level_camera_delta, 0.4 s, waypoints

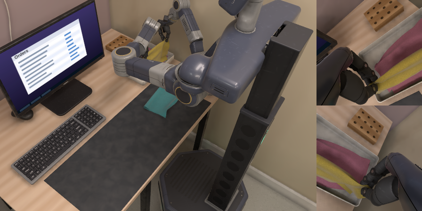R 74 980 1372, 13 98 -16, -79 20 58, 0, tips 15 33 124, 24 45 124, 6 47 126, -10 43 56, -22 42 51. L -44 980 1212, 19 98 -8, 79 -20 -58, 0, tips 15 -29 123, 23 -44 123, 6 -43 123, -10 -43 56, -22 -41 51. Base. Camera 1843, 3 74 67, 100 -4 0

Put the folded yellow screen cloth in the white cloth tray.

R447571539500500500500t503529488i495488494m498486492r500500500l501499501 L447571539500500500499t504475491i496511495m499510494r500500500l500500500 B500500500
